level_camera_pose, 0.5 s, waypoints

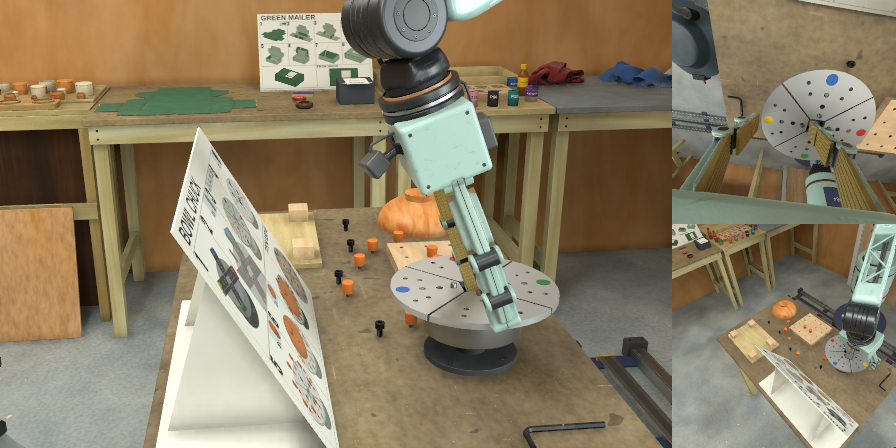R 176 392 855, 35 94 4, -11 0 99, 97. Base. Camera 507, 0 34 94, 100 1 0
R544598464535594504489500599097 B500500500

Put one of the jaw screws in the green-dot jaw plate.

R540590471531595505484500599097
